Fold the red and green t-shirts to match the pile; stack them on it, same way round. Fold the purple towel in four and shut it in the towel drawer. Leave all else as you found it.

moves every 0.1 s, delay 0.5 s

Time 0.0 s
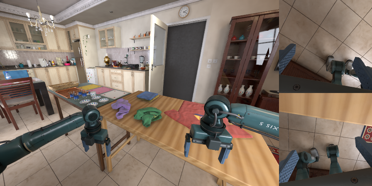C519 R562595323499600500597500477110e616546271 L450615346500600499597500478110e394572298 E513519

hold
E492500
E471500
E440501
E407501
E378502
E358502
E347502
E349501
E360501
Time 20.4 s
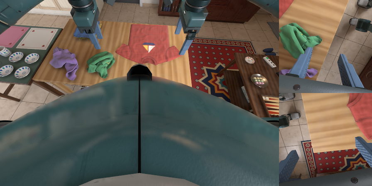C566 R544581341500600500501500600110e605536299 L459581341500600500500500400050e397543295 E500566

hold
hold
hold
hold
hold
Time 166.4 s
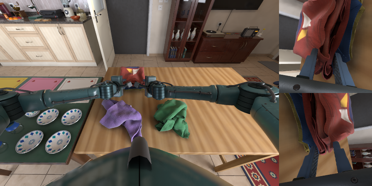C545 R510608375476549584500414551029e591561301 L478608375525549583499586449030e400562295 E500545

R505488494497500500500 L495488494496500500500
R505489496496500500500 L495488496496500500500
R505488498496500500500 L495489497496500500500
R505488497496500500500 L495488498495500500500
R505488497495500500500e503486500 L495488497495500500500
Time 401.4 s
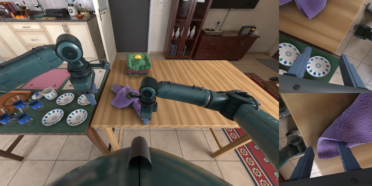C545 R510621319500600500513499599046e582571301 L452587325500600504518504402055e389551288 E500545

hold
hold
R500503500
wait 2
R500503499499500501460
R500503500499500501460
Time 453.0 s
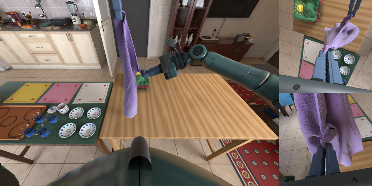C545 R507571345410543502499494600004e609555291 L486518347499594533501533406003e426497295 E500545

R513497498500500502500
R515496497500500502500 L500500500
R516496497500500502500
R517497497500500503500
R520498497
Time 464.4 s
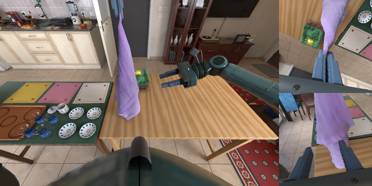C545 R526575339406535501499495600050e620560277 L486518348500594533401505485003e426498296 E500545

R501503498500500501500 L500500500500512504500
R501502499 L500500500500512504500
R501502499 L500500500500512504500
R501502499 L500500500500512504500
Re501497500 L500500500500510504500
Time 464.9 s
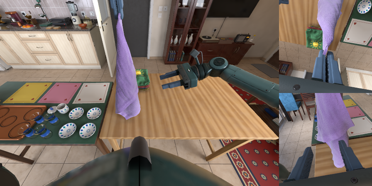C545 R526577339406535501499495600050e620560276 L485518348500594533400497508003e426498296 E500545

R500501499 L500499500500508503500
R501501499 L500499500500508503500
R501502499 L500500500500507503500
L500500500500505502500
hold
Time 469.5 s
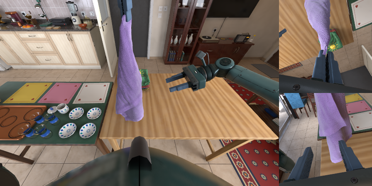C545 R534578335408538493492500600050e622559274 L493518340500594533421480558003e430497297 E500545

R513499496500494498500 L513500488499512504500
R513499495500494498500 L513500487499512504500
R513499495500494498500 L513500488500511504500
R512499496501495498500 L512500489500510503500
R511499497501496498500e501494501 L510500490500509503500e507496497
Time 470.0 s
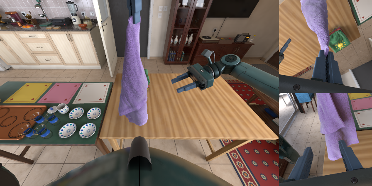C545 R541577333410540485483500599050e623558274 L499518335500594533433475570003e433497297 E500545

R510499497500496498500 L509500491500508503500
R510499496500496499500 L509499491500508503500
R510500496500496499500 L510499491500508503500
R510500497501496499500 L510500491500509503500
R510499497501495499500 L510500490500509503500e511507506
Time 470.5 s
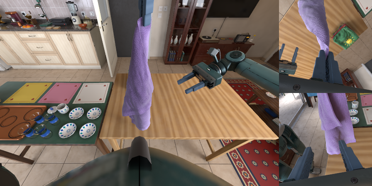C545 R548577330413544475472500596050e623556274 L506519328500595532452472583003e438495296 E500545

R510499497500495498500 L510500491500508503500e514515511
R506500498 L506500495500505501500e510512509
hold
hold
hold
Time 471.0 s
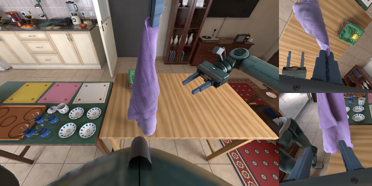C545 R553576329416546469465500594050e623555275 L511518323500595533467469589003e443495297 E500545

hold
hold
hold
hold
hold
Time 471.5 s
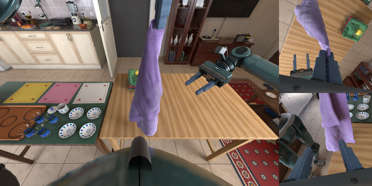C545 R556576328418547466462501593050e623554275 L513518321500595533473469591003e445499299 E500545

hold
hold
L500500500
hold
hold
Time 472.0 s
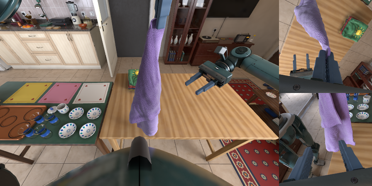C545 R555576328418547466462501593050e623554275 L513518321500595533473469591003e445499299 E500545

hold
hold
hold
hold
hold
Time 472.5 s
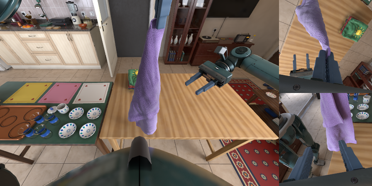C545 R555576328418547466462501593050e623554275 L513518321500595533473469591003e445499299 E500545

hold
hold
hold
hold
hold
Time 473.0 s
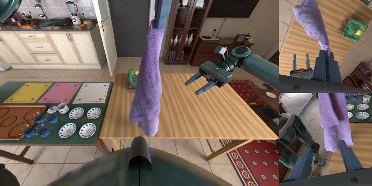C545 R555576328418547466462501593050e623554275 L513518321500595533473469591003e445499299 E500545

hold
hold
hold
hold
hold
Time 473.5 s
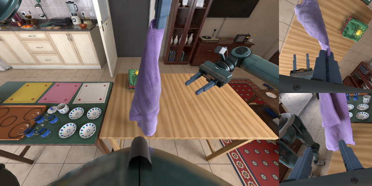C545 R555576328418547466462501593050e623554275 L513518321500595533473469591003e445499299 E500545

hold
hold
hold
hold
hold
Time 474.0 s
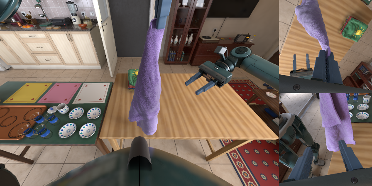C545 R555576328418547466462501593050e623554275 L513518321500595533473469591003e445499299 E500545

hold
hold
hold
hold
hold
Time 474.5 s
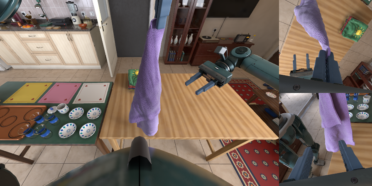C545 R555576328418547466462501593050e623554275 L513518321500595533473469591003e445499299 E500545

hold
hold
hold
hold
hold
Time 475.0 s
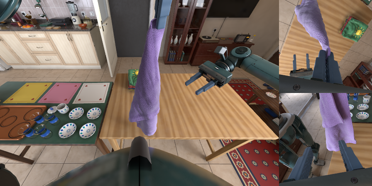C545 R555576328418547466462501593050e623554275 L513518321500595533473469591003e445499299 E500545

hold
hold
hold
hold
R493499507501493499494
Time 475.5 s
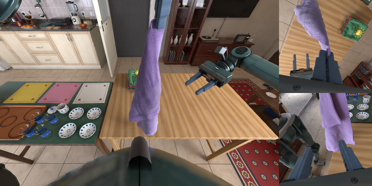C545 R555576328418547466462501593050e623554275 L513518321500595533473469591003e445499299 E500545

R487499513502487499500
R483498517502484498500
R484498517502484498500
R484497516502484498500
R484498514502484498500
R481500510502484498500e463489528
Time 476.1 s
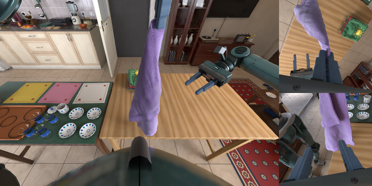C544 R554576330421548461456500590044e618555282 L513518321500594533473469591003e445499299 E500545

R479502506502485498500e467483523
R478502503502485498500e468472521
R479502502501485498500e465464519
R481502503501486498500e460462515
R484503503502488499500e459464512
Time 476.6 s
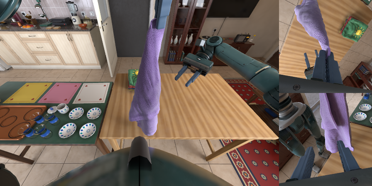C545 R546575337435551444434499575044e602553296 L513518321500595533473469591003e445499299 E500545

R486504501502490499500e462471507
R487505496502491499500e473483504
R486507489501490499500e486495502
R485509485501490499500e494501502
R485508487501492499500e497504501
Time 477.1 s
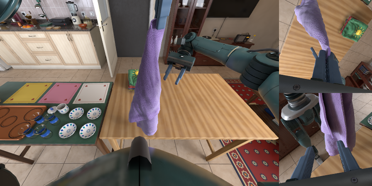C545 R534576340456554428415500552044e579536308 L513519321500595533473469591003e445499299 E500545

R491506492501495499500
hold
R500500500500500500500
hold
hold
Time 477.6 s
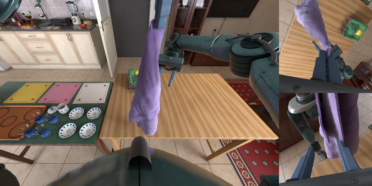C545 R526579336470557423407499536044e571532310 L513519321500595533473469591003e445499299 E500545

hold
hold
hold
R500500499
R500503496
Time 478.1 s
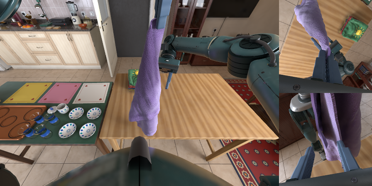C545 R525580334472557423406499533044e571532310 L513518321500595533473469591003e445499299 E500545

R499505492
R499507490e513505498
R499507490e514508498
R499508489e513509499
R498508489e512507498
R498509488
R498509488
R497509488
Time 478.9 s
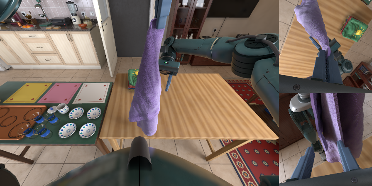C545 R524582331473557423406500533044e575533309 L513518321500595533473469591003e445499299 E500545

R497508489
R499505493
hold
hold
hold
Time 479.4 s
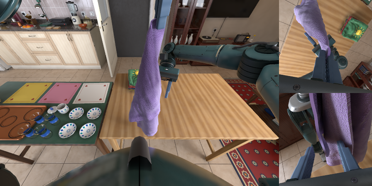C545 R523586325472557423406500533044e581536308 L513518321500595533473469591003e445499299 E500545

hold
hold
hold
hold
hold
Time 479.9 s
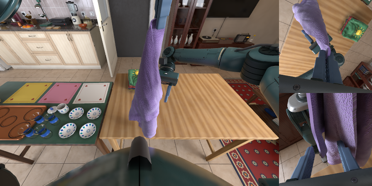C545 R523588322472557423406500533044e582536307 L513518321500595533473469591003e445499299 E500545

hold
hold
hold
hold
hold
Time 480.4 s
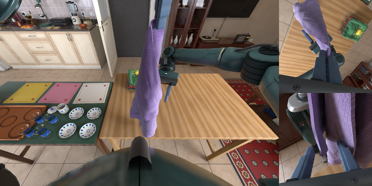C545 R523588322472557423406500533044e582536307 L513518321500595533473469591003e445499299 E500545

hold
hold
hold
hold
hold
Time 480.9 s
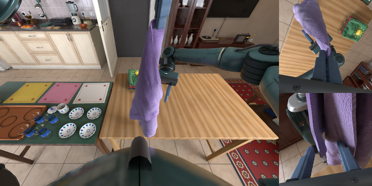C545 R523588322472557423406500533044e582536307 L513518321500595533473469591003e445499299 E500545

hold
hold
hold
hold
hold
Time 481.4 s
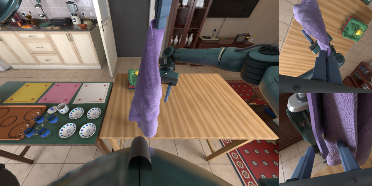C545 R523588322472557423406500533044e582536307 L513518321500595533473469591003e445499299 E500545

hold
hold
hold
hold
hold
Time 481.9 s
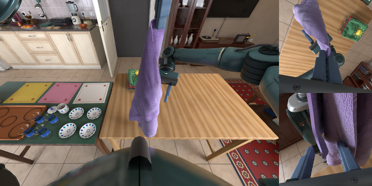C545 R523588322472557423406500533044e582536307 L513518321500595533473469591003e445499299 E500545

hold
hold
R501500499500500500480
R502499499
R503499499
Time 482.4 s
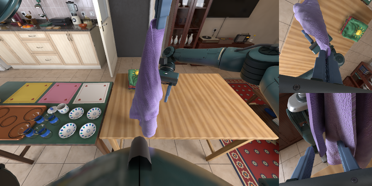C545 R523588322472557423406500533044e582536307 L513518321500595533473469591003e445499299 E500545

R502499498
R500500497
R499501496
R499502497
hold
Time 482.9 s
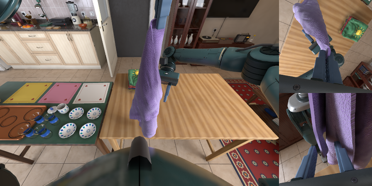C545 R524588322472557423406500533025e583536307 L513518321500595533473469591003e445499299 E500545

hold
hold
hold
hold
hold
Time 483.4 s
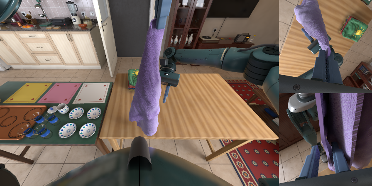C545 R523588321472557423406500533024e584536307 L513518321500595533473469591003e445499299 E500545

hold
hold
hold
hold
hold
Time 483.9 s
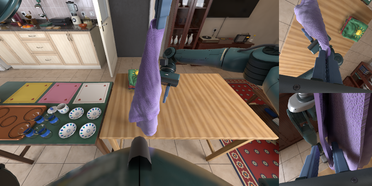C545 R523588321472557423406500533024e584536307 L513518321500595533473469591003e445499299 E500545

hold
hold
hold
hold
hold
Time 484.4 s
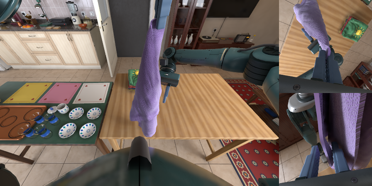C545 R523588321472557423406500533024e584536307 L513518321500595533473469591003e445499299 E500545

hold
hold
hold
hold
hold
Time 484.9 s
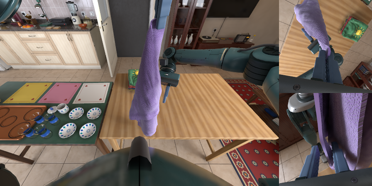C545 R523588321472557423406500533024e584536307 L513518321500595533473469591003e445499299 E500545

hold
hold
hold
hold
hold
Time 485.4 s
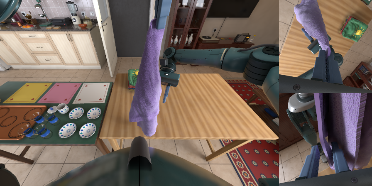C545 R523588321472557423406500533024e584536307 L513518321500595533473469591003e445499299 E500545

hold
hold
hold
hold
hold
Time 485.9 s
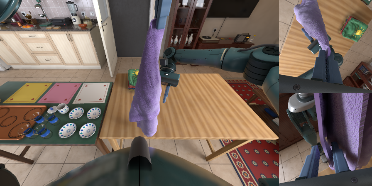C545 R523588321472557423406500533024e584536307 L513518321500595533473469591003e445499299 E500545

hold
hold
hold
R499500500500500500476
hold
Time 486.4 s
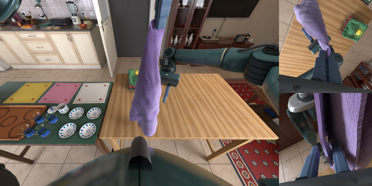C545 R523588321472557423406500533024e584536307 L513518321500595533473469591003e445499299 E500545

R498500500
hold
R498500501
hold
hold
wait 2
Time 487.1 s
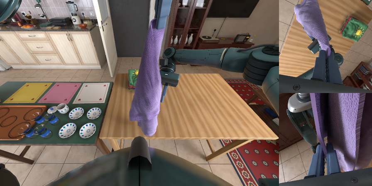C545 R523588321473557423406500533003e584536307 L513518321500595533473469591003e445499299 E500545

hold
hold
hold
hold
hold
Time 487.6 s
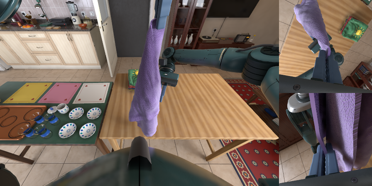C545 R522588321472557423406500533003e583536307 L513518321500595533473469591003e445499299 E500545

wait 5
R501496500500506500500 L497500501500494498500e496495496
R503493501501511499500 L494501502500487496500e491490493
R504492501502514499500e525499490 L492500501499483495500e489488491
R504492501502514499500e527504488 L492500501499483495500e489487491
R505492501501514499500e527506487 L492501502500483494500e489487490
R504492501501514499500e524506487 L493501502500483494500e489488490
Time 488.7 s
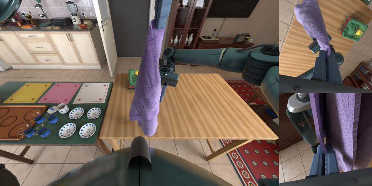C545 R523588321470557424407500536003e585536306 L513518321500595533470469590003e445498298 E500545

R504492501501514499500e524506486 L492501502499483494500e491493492
R505492501501514499500 L492500502499483495500e493497496
R505492502501514499500 L492501502500483495500e493499498
R505492502502514499500 L492501502500483495500e492499499
R505492502502514499500 L492501502500483494500e492499498
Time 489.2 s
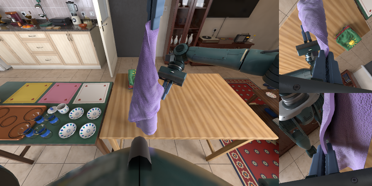C545 R525584322454560435419500558003e598537300 L508519322500595532441474576003e439492293 E500545

R505492502502514499500 L492501502499483494500
R503492502502512497500 L491501503499484495500
R502492502503510496500 L491502503499485496500
R501492502504508496500 L491503503500485496500
R501491503504508496500 L491503503500485495500
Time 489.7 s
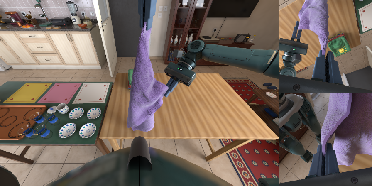C545 R527580322442563449434500575003e606536294 L505520323499595531420481557003e435491292 E500545

R501491503504508496500 L491503503500485495500
R502492503503508496500 L490503503499485495500e491499497
R502492502503509495500 L490503503499485496500
R502492502504509495500 L491503503500485496500
R502491502504508496500 L491503503500485495500
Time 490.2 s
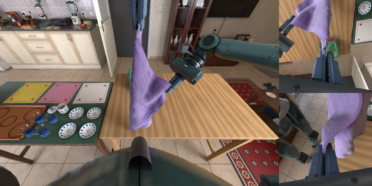C545 R529575324437570466451499587003e614531287 L500521325499595530405490529003e430491292 E500545

R502491503504508496500 L491503503500484495500
R501492503504508496500 L491503503499484495500
R502492503504509495500 L491503503499485495500
R502491502503509495500 L491503503499485496500e492499496
R502491503504509496500 L491503503500485496500e492498495
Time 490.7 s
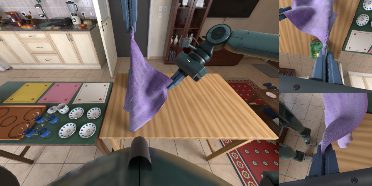C545 R530571325439577480465496594003e617527283 L495523327499596529400498502003e426491291 E500545

R502491503504508496500 L491503503500485495500e492500496
R503491502504508496500 L491503503500485495500e492501498
R502491502504508495500 L490503503499485495500e492501498
R502492503503508495500 L491503503499485496500
R502490504503506494500 L491504503500485496500
